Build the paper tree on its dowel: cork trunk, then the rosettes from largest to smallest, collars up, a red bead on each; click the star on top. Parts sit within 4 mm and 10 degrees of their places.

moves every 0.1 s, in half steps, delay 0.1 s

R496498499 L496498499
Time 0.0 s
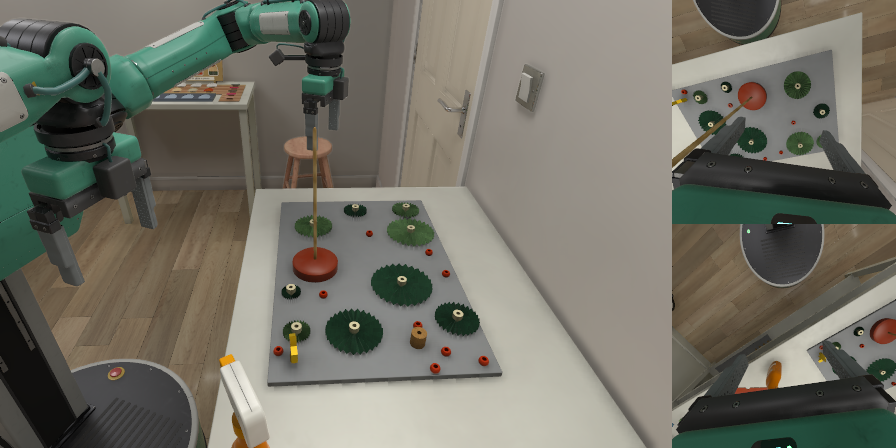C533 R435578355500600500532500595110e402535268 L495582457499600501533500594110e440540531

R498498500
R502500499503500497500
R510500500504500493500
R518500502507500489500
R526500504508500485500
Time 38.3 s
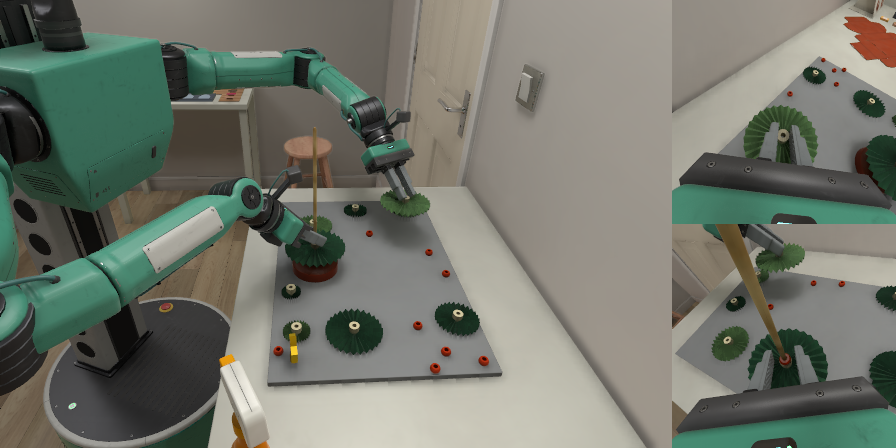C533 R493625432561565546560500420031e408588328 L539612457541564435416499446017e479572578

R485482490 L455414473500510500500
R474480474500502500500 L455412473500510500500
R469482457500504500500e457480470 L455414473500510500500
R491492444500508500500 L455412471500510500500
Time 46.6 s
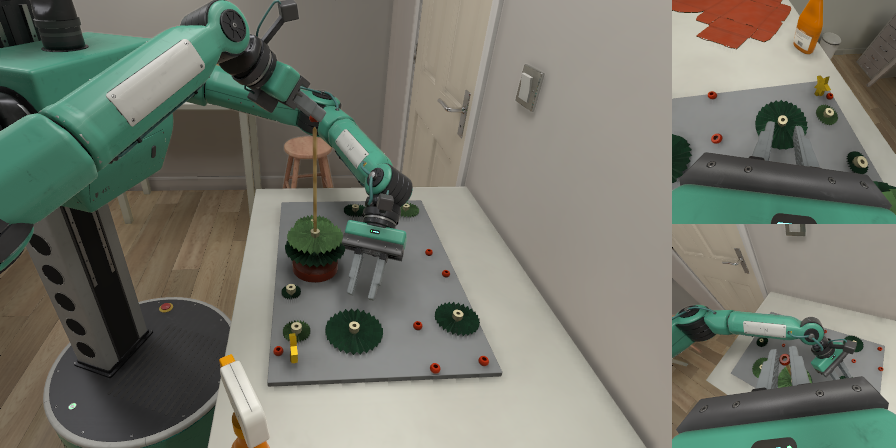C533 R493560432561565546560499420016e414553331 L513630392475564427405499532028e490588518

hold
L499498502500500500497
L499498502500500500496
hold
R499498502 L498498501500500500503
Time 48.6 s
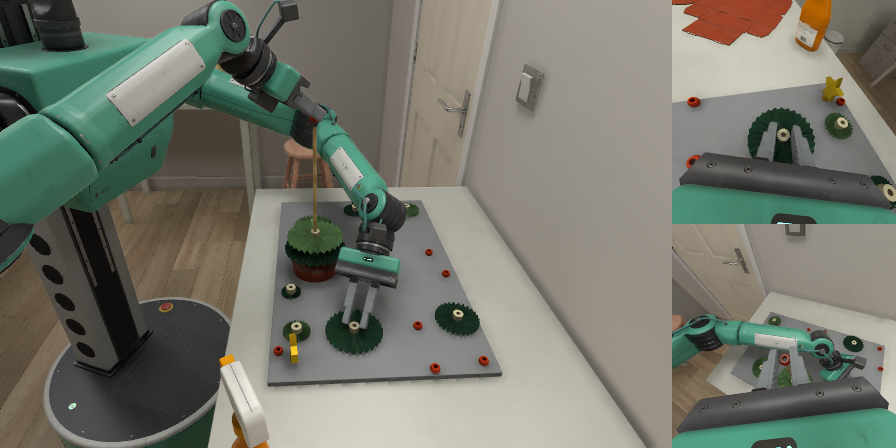C533 R493560432561565546560499420016e414553331 L510639382475564427405499532021e487593508

hold
L499498502500500500497
hold
hold
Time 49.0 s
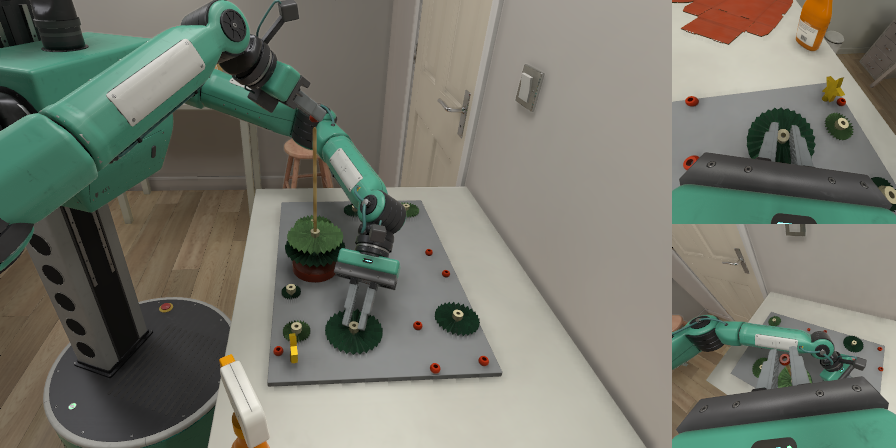C533 R493560432561565546560499420016e414553331 L510639382475564427405499532017e487593508

L498496501499500498496
L498494501499500498509
L499486502500500500500
L499474502
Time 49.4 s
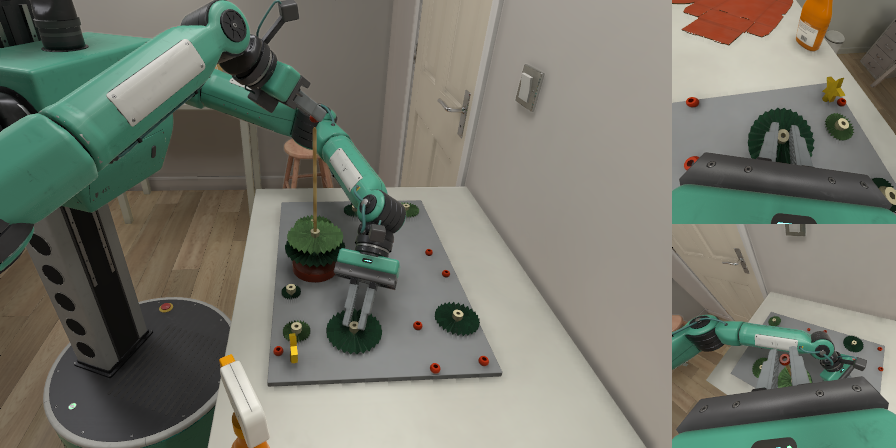C533 R493560432561565546560499420016e414553331 L510639382475564427405500532016e487592508

L499452502
L499434502
L499424504e509454504
L499426511
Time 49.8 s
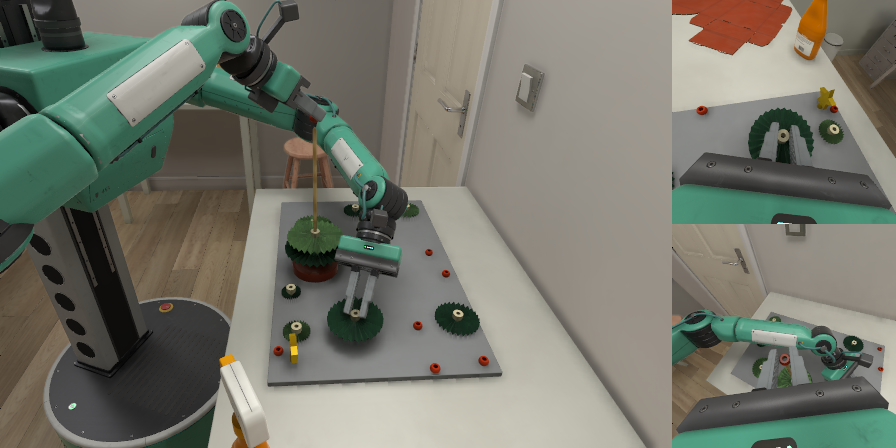C533 R493560432561565546560499420016e414553331 L510628382475564427405499532016e489585510

L503430526500498500500
L506438544500496500500
L508450558498494501500
L510462566498494501500
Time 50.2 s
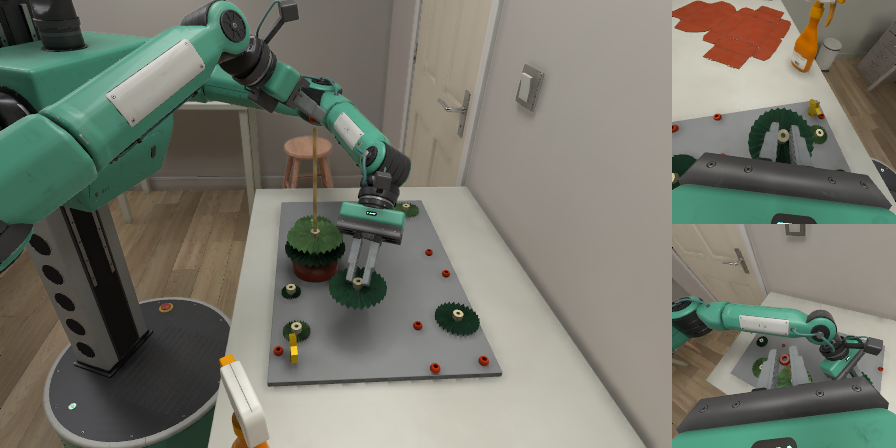C533 R493560431561565546560500420016e414553331 L511615388477564427405500530016e491578516

L511466570500494500500
L510468568500494500500
R498506501 L511468570500494500500
R498514501 L511466570500494500500
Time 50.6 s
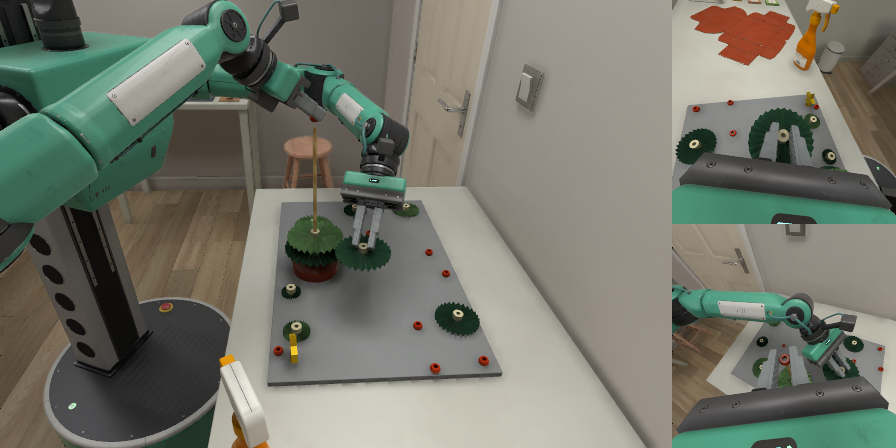C533 R493560432561565546560499420016e414553331 L513608402481564426403500525016e492574531

R498518501 L510466568501492502500
R498522501e497506497 L508468568501492502500
R498532501e497510497 L509468570500494500500
R497544503e499522496 L510466568500494500500
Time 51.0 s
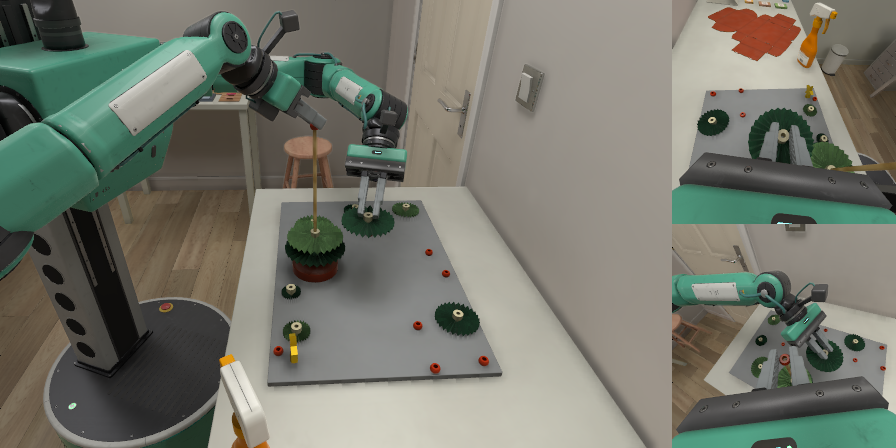C533 R493565432561565546560499420016e413555330 L516601417485564425402499519016e491571546

R499562502 L512468567500494500500
R498580501 L510468568502494499500
R498588501 L508468566502494499500
R498594499 L510466566500492500500e480482555
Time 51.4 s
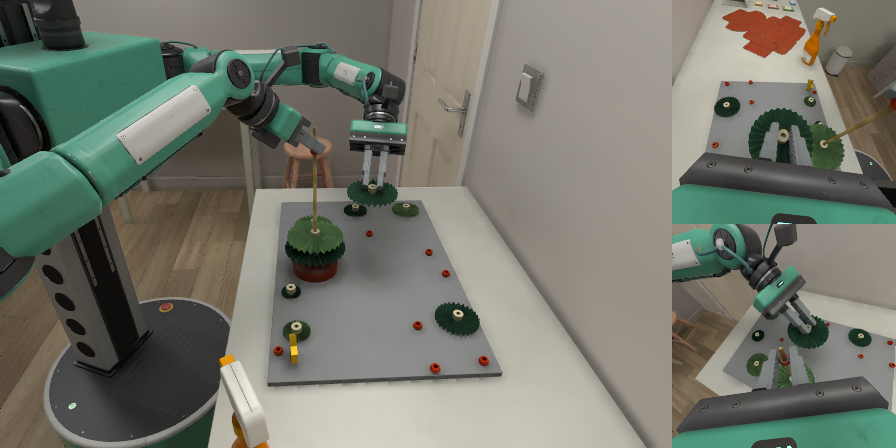C533 R494578432561565546560499420016e412561329 L519595432488564424401499515016e488568559

R498598499 L510464568500492500500
R496594501 L507462562500492500500
R496592501 L501454541500490500500
R498588499e494548500 L494444516500490500500
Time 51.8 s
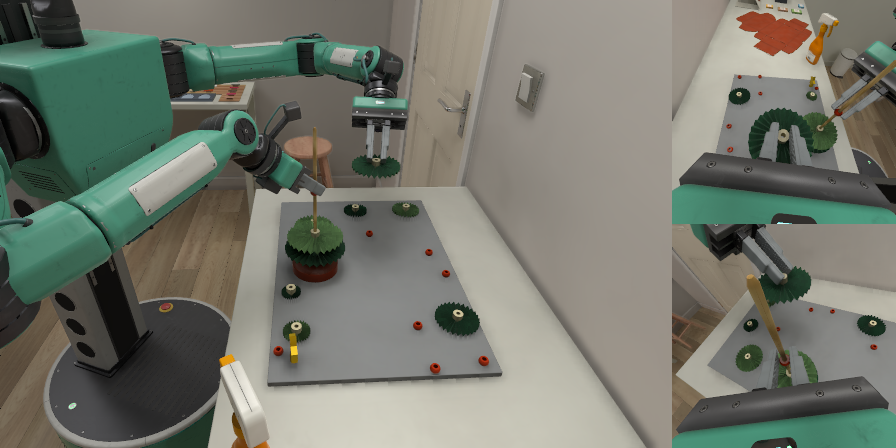C533 R493599432561565546560499420016e411573328 L521587446493564424400499508016e483564571

R498572499e496536501 L486446481500490500500
R498552499 L479452454500490500500e512464468
R498532499 L477456440500492500500
R498518501 L477460438500492500500
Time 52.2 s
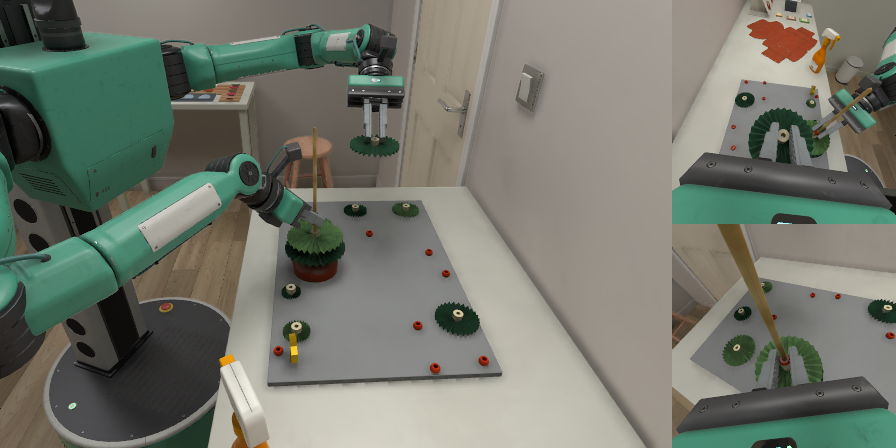C533 R493616432561565546560500420016e409583328 L518575442500564423400499500016e484555568

R498506501 L476462436500492500500
R498500501500500500515 L476462436499494498500
L477460438499494498500
L477462440500492500500
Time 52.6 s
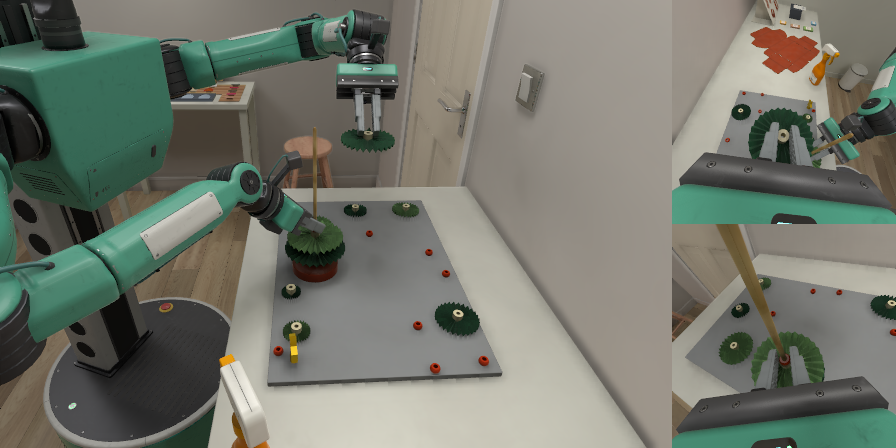C533 R493618432561565546560500420028e409584328 L514568430503565424400499495016e486550560

L477462438500492500500e506460445
R498496501 L477460438500494500500e502458446
R493490498 L475460438500494500500e501462442
R485482492 L474462443500492500500
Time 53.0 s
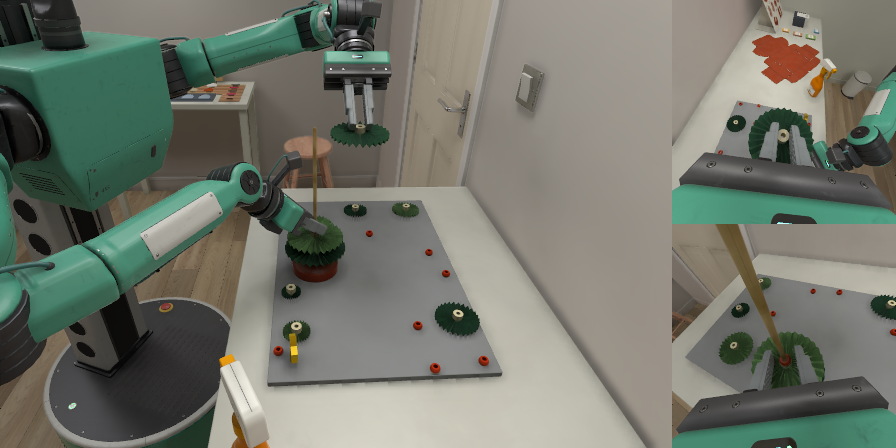C533 R493618432561565546560500420031e409583328 L509559415508565424401499489016e487539545

R471478479500502500500 L469466455499490498500
R458478462 L461470471499488498500
R451474441500506500500 L457486508500488500500
R453470426500510500505e419472454 L458502545498490501500
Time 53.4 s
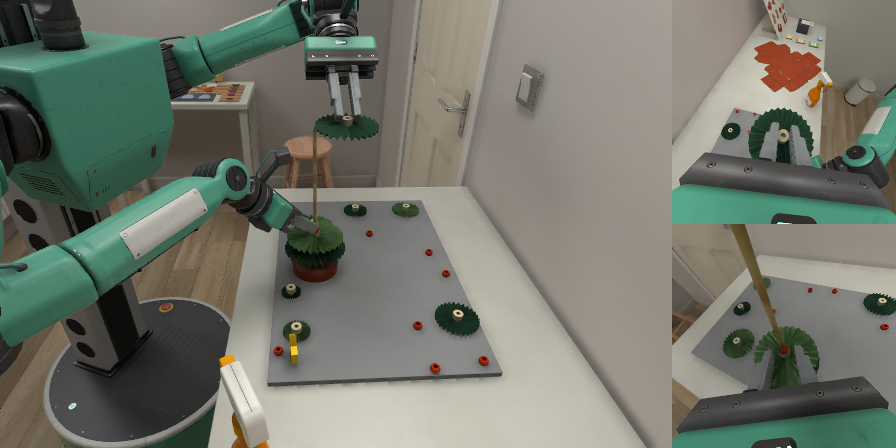C533 R487613425562564545559500419031e399581322 L502553406514565425402500481016e485531540

R459468420500512500500 L466512565498492501500
R469470417500514500500 L470516566500494500500
R471470410500516500500 L472518564502494499500
R472472412500516500500 L474516557502494501500
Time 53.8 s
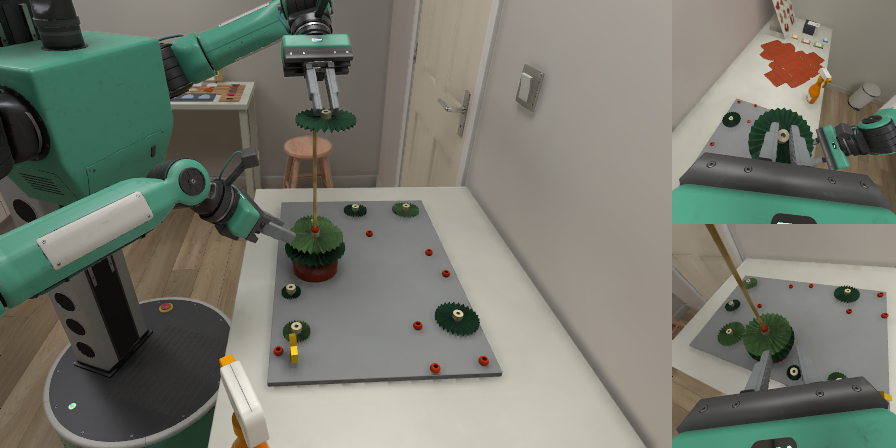C533 R478607406566564539551500414036e379575313 L495556419519564426403500475016e482530554

R470470413498516501500 L479512545501496502500
R470470413498516501500e420476487 L486506531500496500500
R471470410500516500500e414476488 L494502516
R470470415500516500500
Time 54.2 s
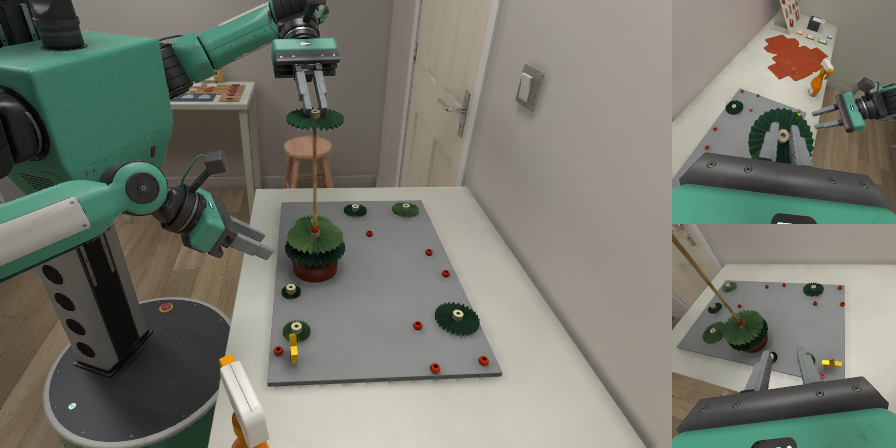C533 R473601389570565531541499409036e365572310 L492558427521565427404499472016e480531561

R475474424500514500500
R479478437500510500500
R484484457500508500500
R491488474
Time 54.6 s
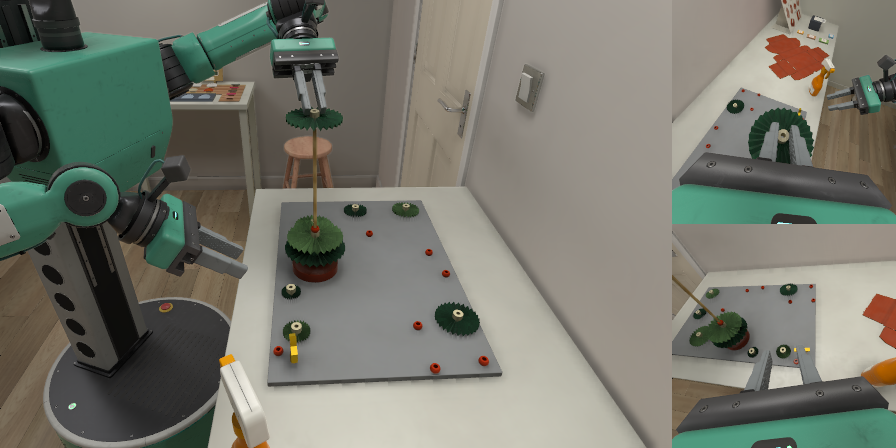C533 R468596372573564524532500405036e349569310 L491558428521565427404500472016e480531561

R497494490498502501500
R498496499
hold
R499498502
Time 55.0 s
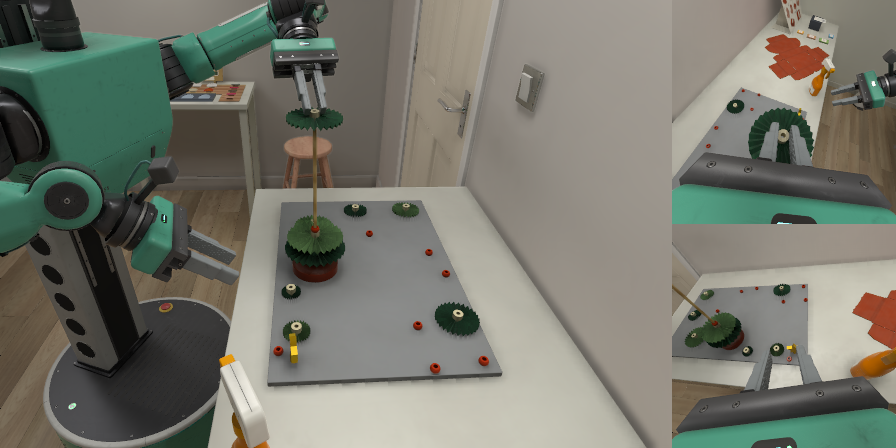C533 R466595368573565522529500404036e346569310 L492558428521565427404500472016e480531561

hold
hold
hold
L499498504
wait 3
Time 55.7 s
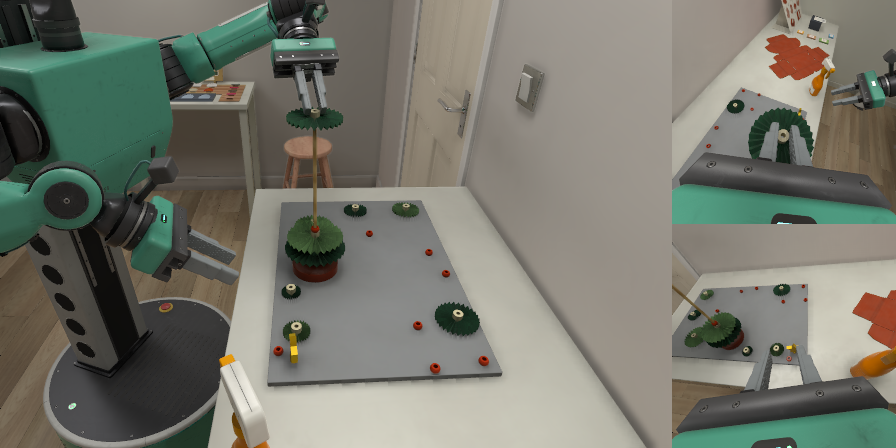C533 R466595368573565522530499404036e346569310 L492558428521565427404500472016e480531561

R507502502500502500497 L499506502
R519508503500502500496 L499516502e502502499
R540516503500504500500 L499522502
R559524503500506500497 L499528502
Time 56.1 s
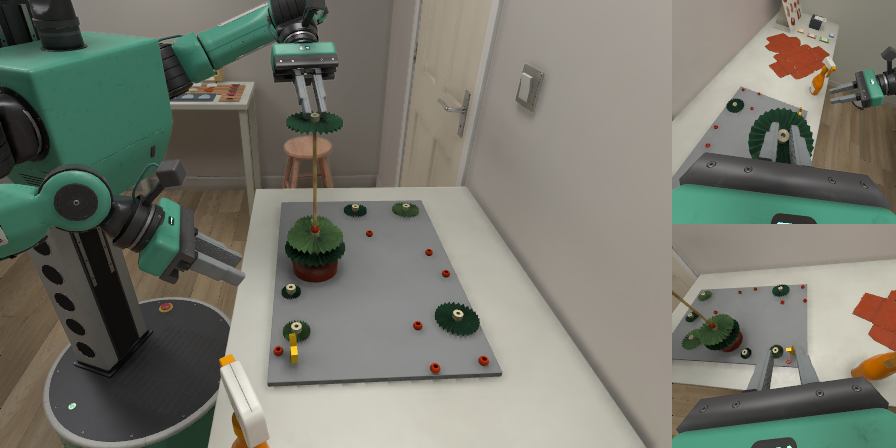C533 R470596368573565521528500404032e348569310 L491561428521565427404500472016e480531561

R576532504500506500500 L499542502
R588534503500508500497 L499558502
R590536502500508500500e590514511 L499578502e512532499
R590536504500508500500 L499594502e514540498
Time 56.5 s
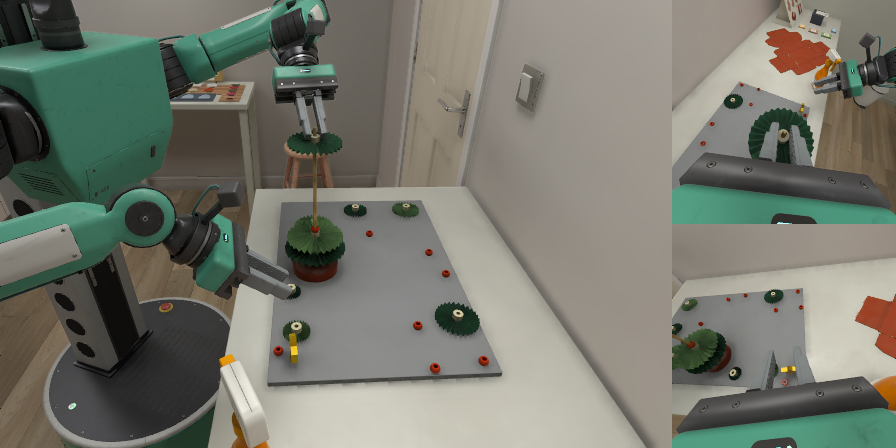C533 R487604368574565518523500403026e364572310 L492572428521565427404499472016e481535561

R588534505499508498500 L499600502e516546498
R590536502499508498500 L497606503e517554495
R590536502499508498500 L499602502e517558493
R590536502500508500500 L499598502e515558494
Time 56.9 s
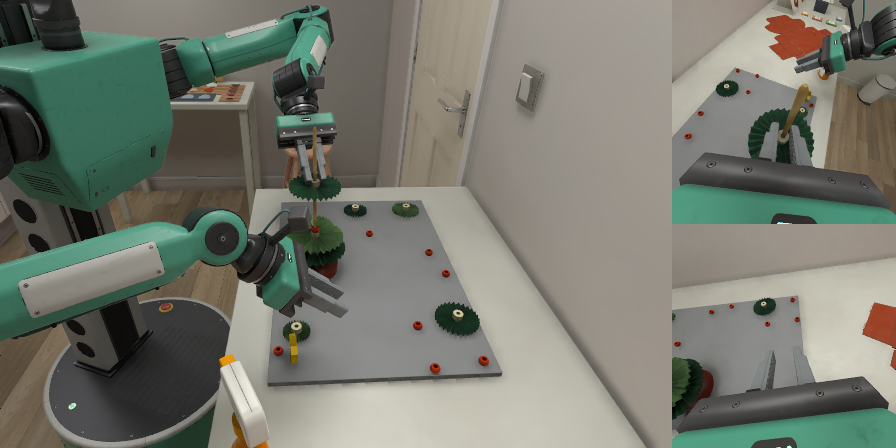C533 R507612369575565514518500402026e383576314 L491595428521565427404499472016e484545561

R590536502500508500500 L497584503
R588534503499508498500 L499562502
R588534503498508499500 L499540502
R592536502499510498500 L499522502
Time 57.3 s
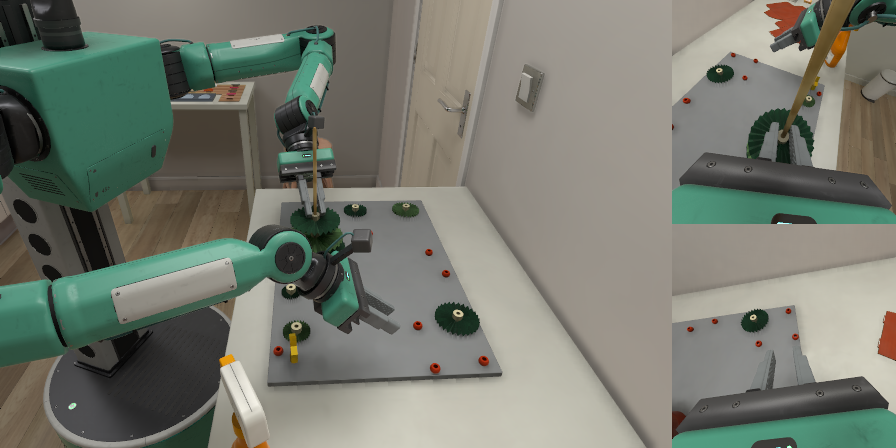C533 R530622370575565509512500401026e404582325 L491612428521565427404499472016e487558560

R589534500499510498500e577516556 L499508502
R587534501500508500500 L499500502500500500515
R579528501500506500500
R565526501499506498500
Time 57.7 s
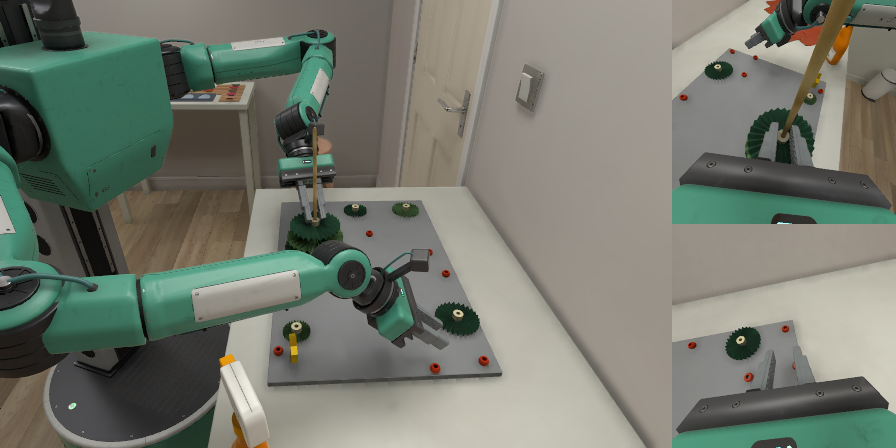C533 R550630370576565505506500400026e420586337 L491613428521565427404499472031e487559560

R544516500
R525508499499504498500 L496496501
R510500499 L493490506
L492484517
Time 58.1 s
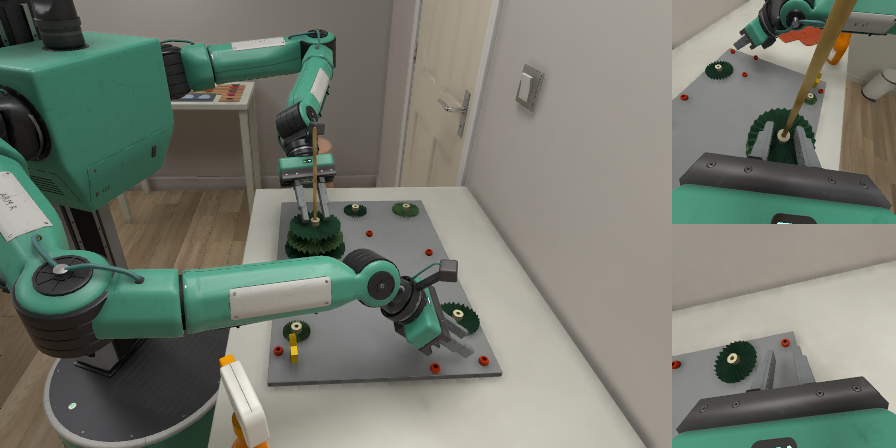C533 R557633370576565503503500400026e425587342 L491613428521565427404499472031e487559560

R498496501 L488482539500502500500e485482535
L483488565500504500500e473486561
L485506583500510500500e463492583
L490526594500516500497e454498589
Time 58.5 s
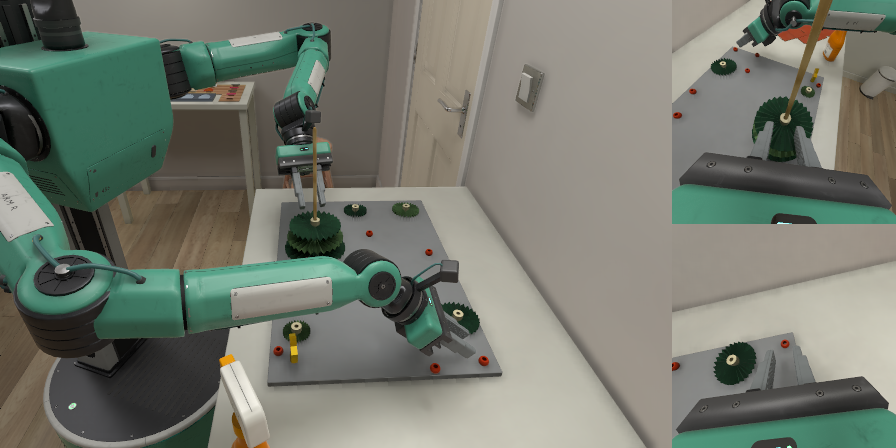C533 R557633370577564503503500400026e425587343 L489610439519565426403499474031e484556568

L495542595500520500500e450502584
L498548590500522500500
L499550587500524500500
L499550587500524500500
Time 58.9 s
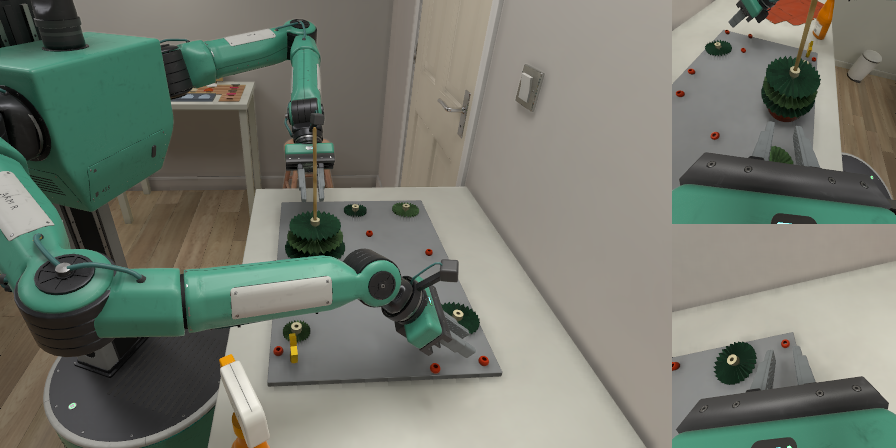C533 R557633370577564502503500400026e425588343 L488620459508564424401499489028e472557588

L497546582500522500500
L496538568502518499500
L496526547502514499500
L497514528500510500500
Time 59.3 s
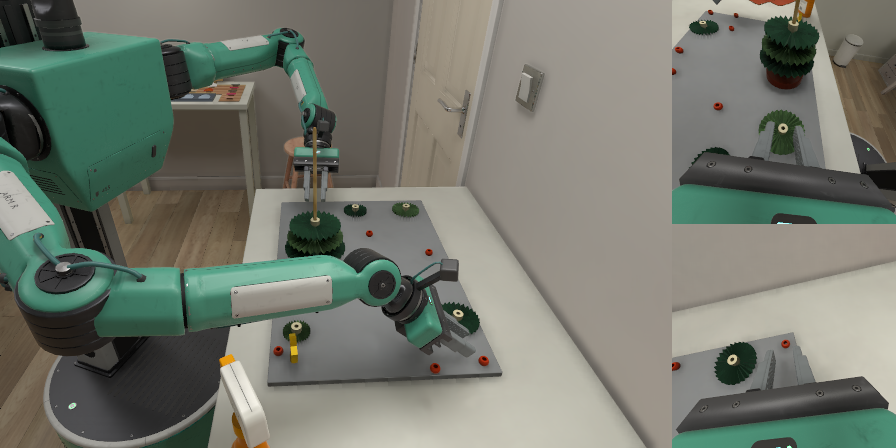C533 R557633370577564502503500400026e425587343 L489629476497564423400499503028e461565601

L499506511
hold
L498498499
hold
hold
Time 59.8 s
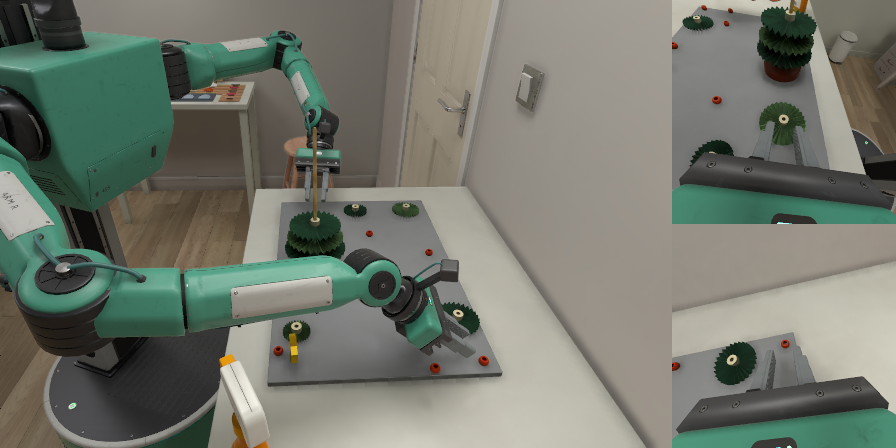C533 R557633370577564502503500400026e425587343 L489630478494564423400499506028e459567603

hold
R498498499 L497498497
R497498497
L497498497
R498496499
hold
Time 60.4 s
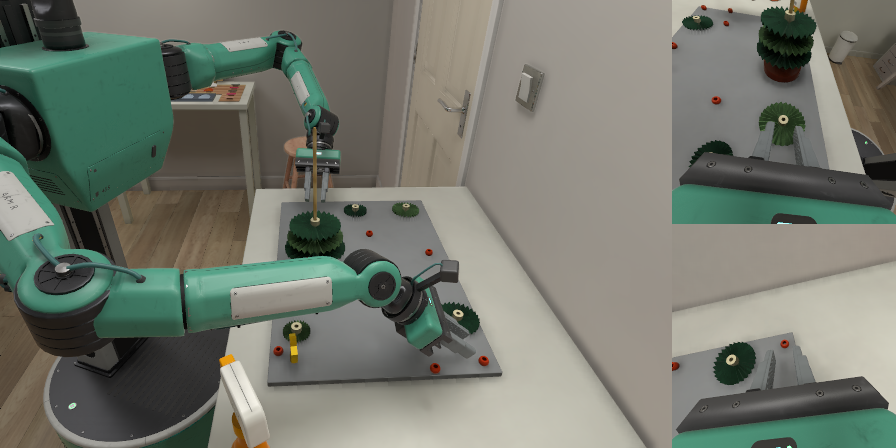C533 R557633370577564502503500400026e425587343 L488630478494564423400499506028e459567603

hold
hold
Re504504505 Le500518500
Le496532501
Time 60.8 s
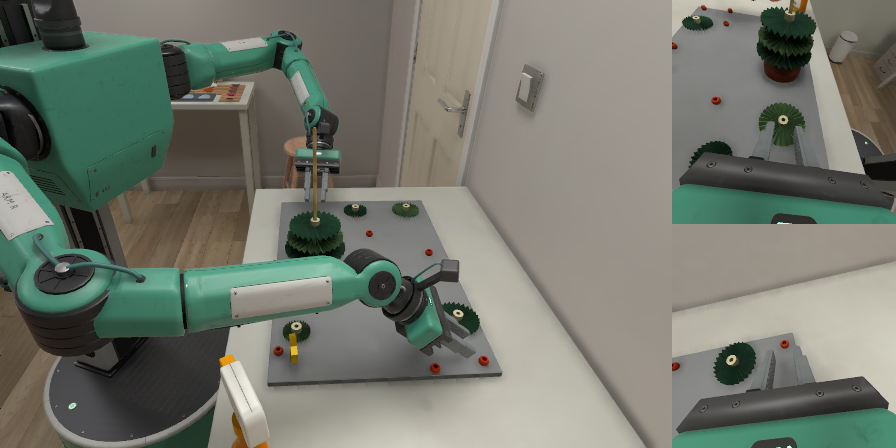C533 R557633370577564502503500400026e425587343 L489630477494564423400499506028e459567603

Le495532504
Le494536502
Le494536502
L498500501e496532499
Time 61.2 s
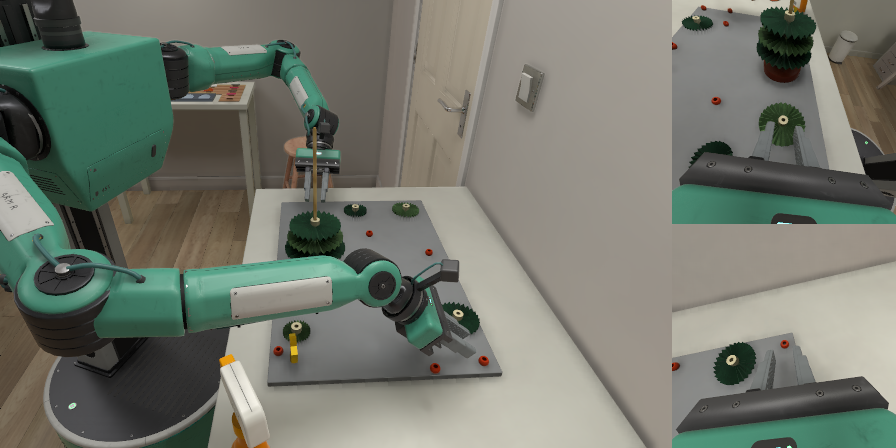C533 R557633370577564502503500400026e425588343 L489630477494564423400499506028e458574604

Le496532499
Le496530499
Le495534497
Le493538498
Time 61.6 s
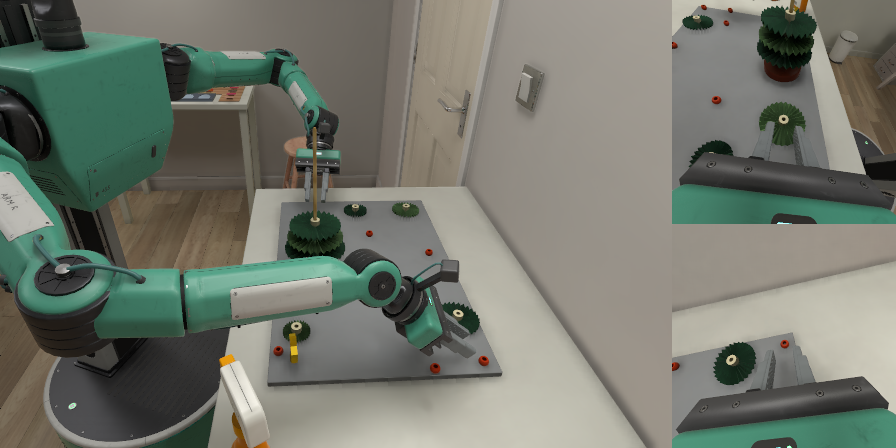C533 R557633370577564502503500400026e425588343 L489631478494564423400499506028e456581605

Le495536495
Le496530495
L498498499502500499500
hold
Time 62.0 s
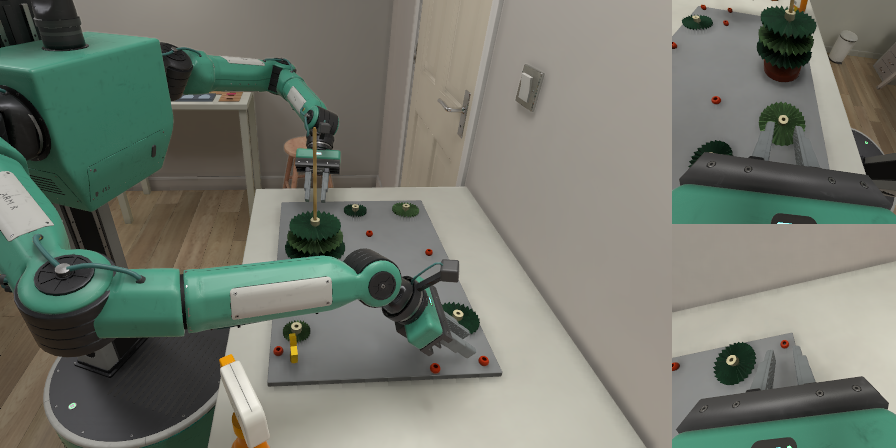C533 R557633370577564502503500400026e425588343 L489631478494564423400499506028e454588605

hold
hold
R502502499
R510508499
R521518501
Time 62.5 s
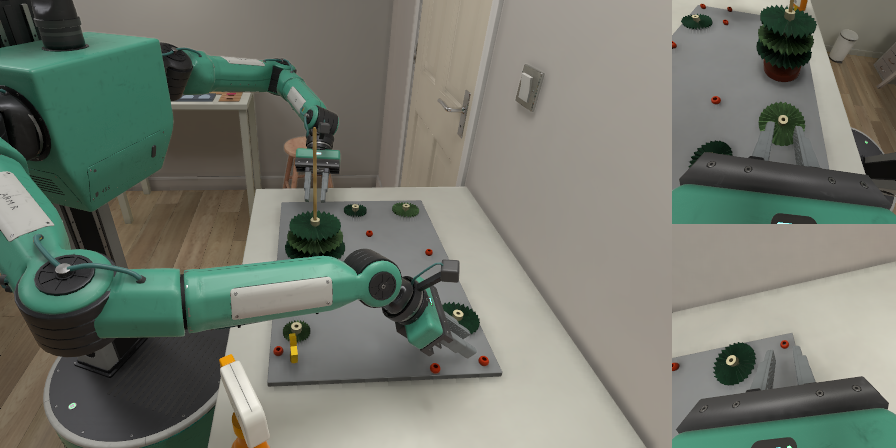C533 R557633370577564502503500400026e425588343 L488630477494564424400499506028e454588605

R529524500
R534526501
R532526502500500500497
R521520501
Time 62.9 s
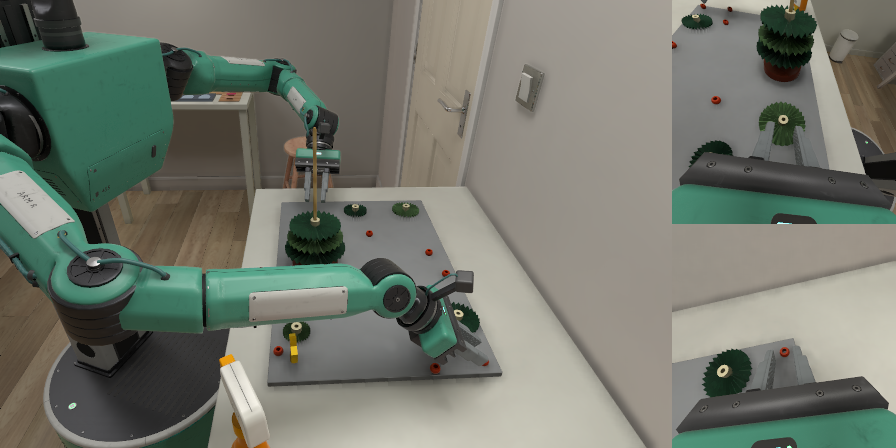C533 R565639370576565503503500400026e432591353 L489630477494564424400499506028e454588605

R510512499498500501497
R502504499
R498500501500500500497
R498498499
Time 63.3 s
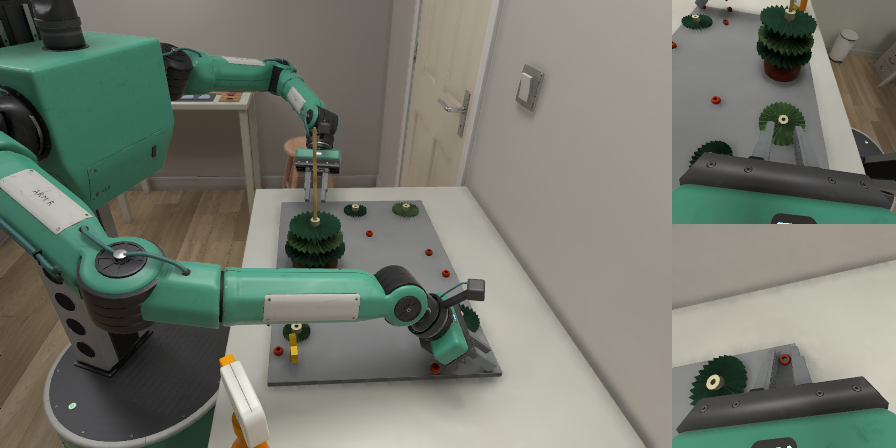C533 R568642370576565502504499400017e434592355 L489630477494564424400499506028e454588605

R498496499500500500497
hold
hold
R496498501
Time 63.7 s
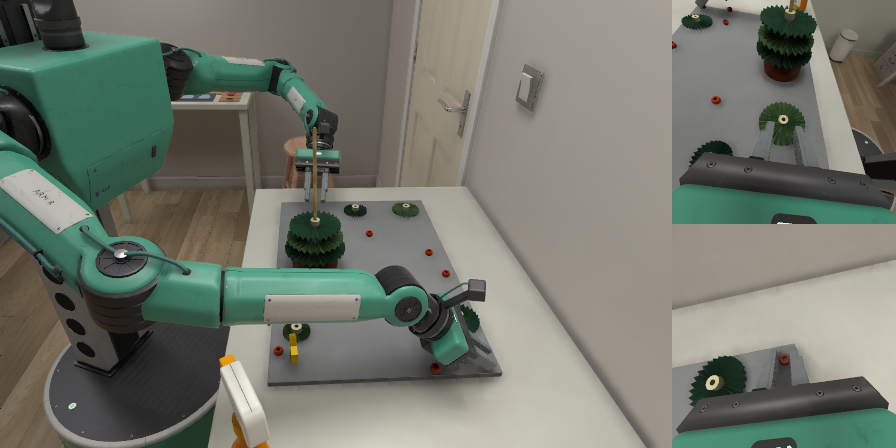C533 R568642370576565502504500400016e434591355 L489630478494564424400499506028e454588605

hold
R489490499
R481480499
R469464500e478482467
R456448506502498499500e473472454
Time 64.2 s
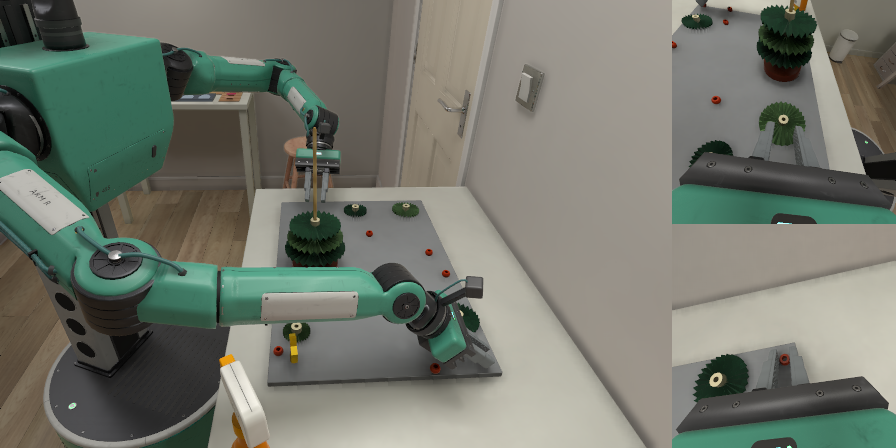C533 R565639370576565502504499400016e431589351 L489630478494564424400499506028e454588605

R447434519502494499500
R442428532500490500500
R444426544500486500500
R445426550500486500500
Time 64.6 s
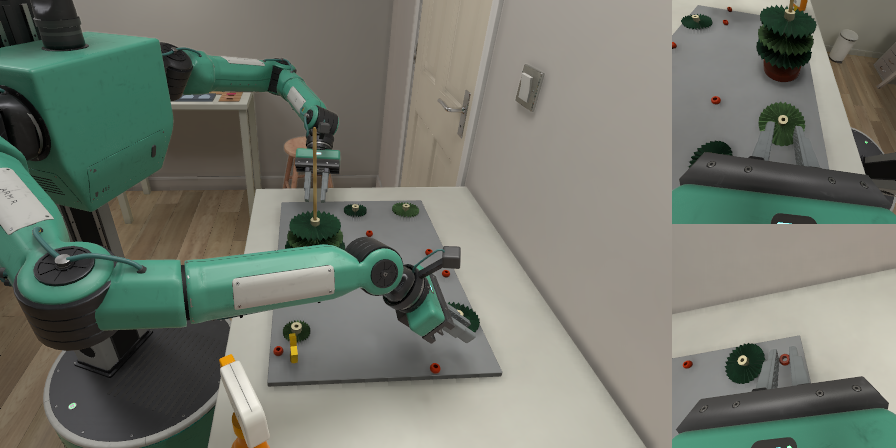C533 R556627374576565506507500400016e425584342 L488630477494564424400499506028e454588605

R445428550500486500500
R445426550500484500500
R445426550501484502500
R446426552501484502500e485462483
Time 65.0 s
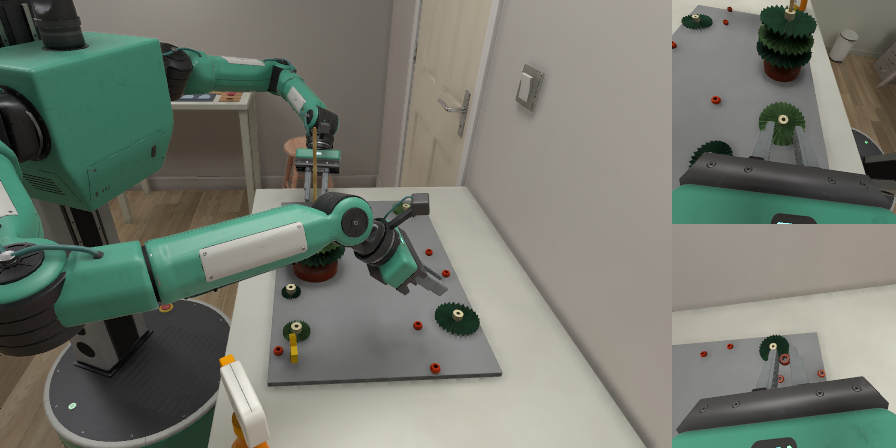C533 R542610386575565514520499402016e418576334 L489630477494564424400499506028e454588605

R448428552502484499500
R447430550502486499500 L498498501
R445426550500486500500
R445426550500484500500
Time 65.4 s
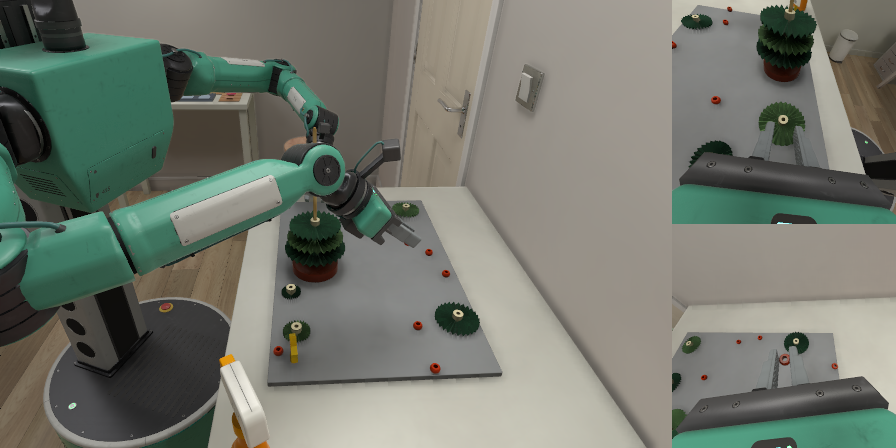C533 R531594397573564523530500405016e415569331 L489630477494564424400499506028e454588605

R445428550500484500500
R447430550501486502500
R447428550501486502500
R445428550500484500500e501462504
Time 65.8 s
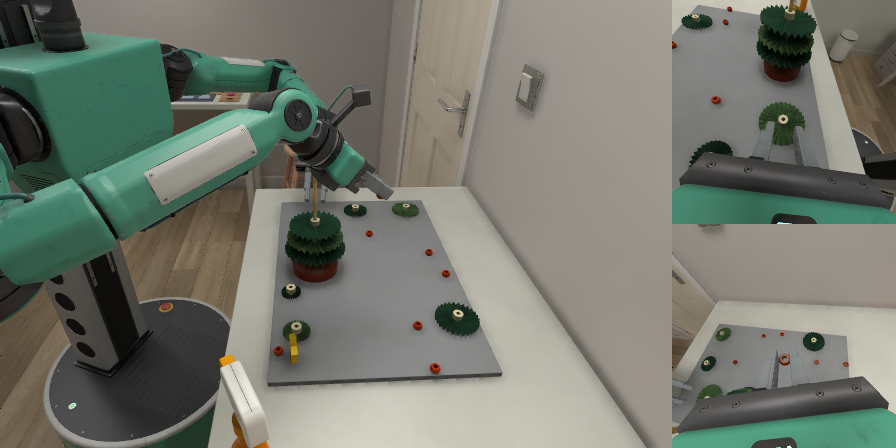C533 R521581406570565529539500408016e414564330 L489630478494564424400499506028e454588605

R445426550500484500500e499460502
R445430550500486500500
R440442554500486500500
R437452557502484499500
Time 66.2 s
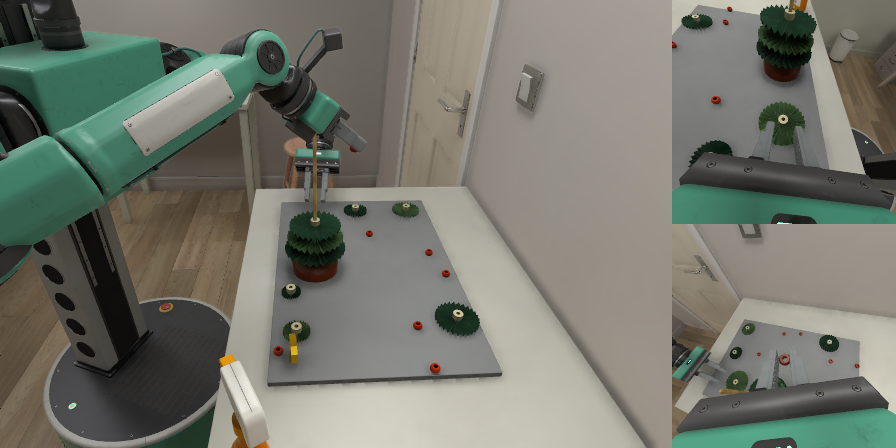C533 R509565418566565537549499413016e413555330 L488631478494564424400499506028e454588605

R438472552502484499500
R444492544500488500500
R459502532500492500500
R476506517500494500500
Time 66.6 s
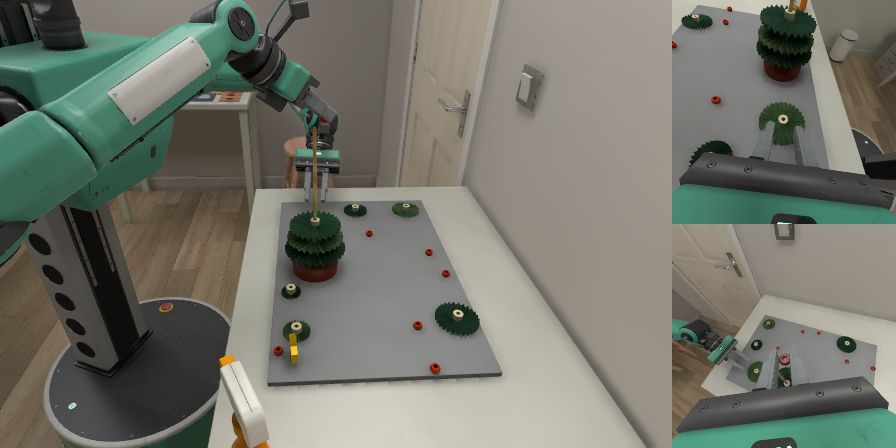C533 R496559429562565544558499419016e413552331 L489630478494564424400499506028e454588605

R488504508
hold
hold
hold
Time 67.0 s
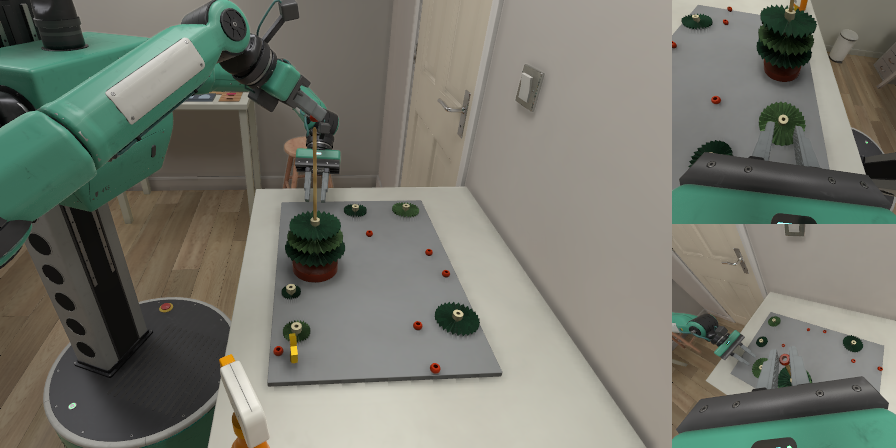C533 R493560432561565545560499420016e413553331 L489631478494564424400499506028e454588605

L498498499500500500497
L498498499500500500496
hold
L498498501
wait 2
